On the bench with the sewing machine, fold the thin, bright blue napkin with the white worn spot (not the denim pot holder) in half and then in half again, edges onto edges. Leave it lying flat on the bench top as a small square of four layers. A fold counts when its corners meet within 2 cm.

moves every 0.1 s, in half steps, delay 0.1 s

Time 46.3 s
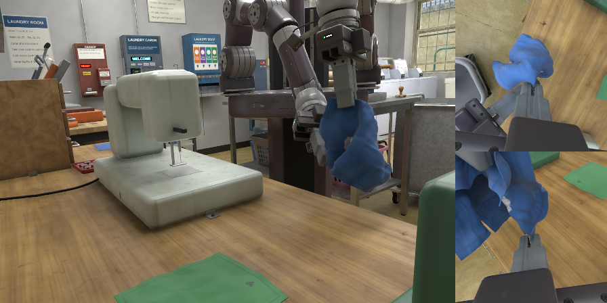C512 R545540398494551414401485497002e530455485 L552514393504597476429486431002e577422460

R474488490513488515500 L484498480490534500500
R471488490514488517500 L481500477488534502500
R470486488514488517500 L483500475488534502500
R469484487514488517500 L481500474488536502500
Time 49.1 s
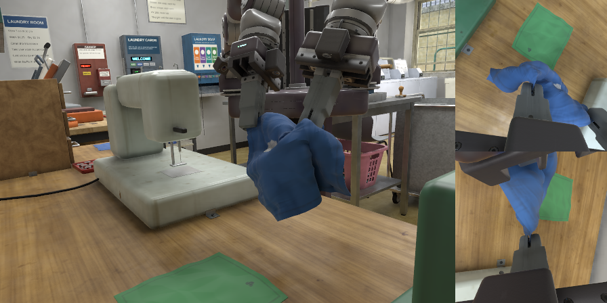C512 R508517373484585450449450430002e513436464 L525517355456584470421479557002e574450435

L501498502
hold
hold
R500498503
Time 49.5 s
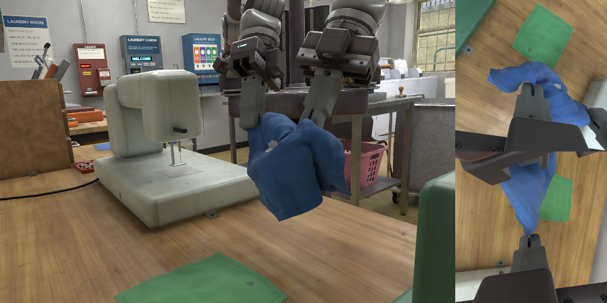C512 R508517372484585450450450430002e513436464 L525517355456584470421479557002e574450435

hold
hold
hold
hold
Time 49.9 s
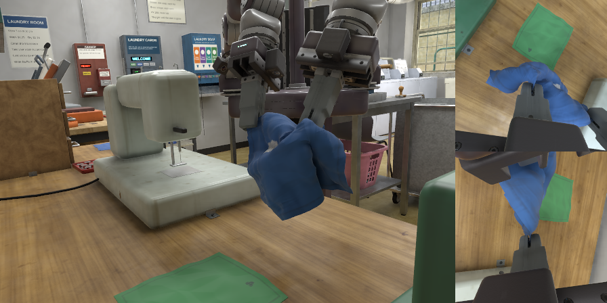C512 R508517372484585450450450430002e513436464 L525517355456584470421479557002e574450435

hold
hold
hold
hold
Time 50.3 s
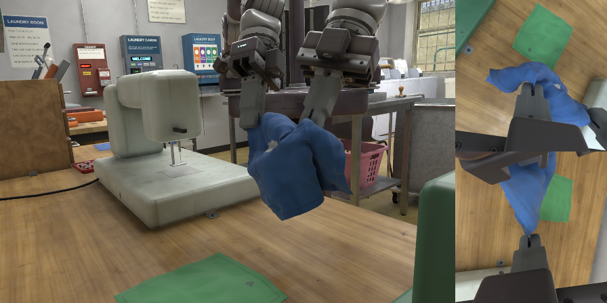C512 R508517372484585450450450430002e513436464 L525517355456584470421479557002e574450435

hold
hold
hold
R504516507501502502500 L505516509505502496500
R509536514504502505500 L510536515509504492500
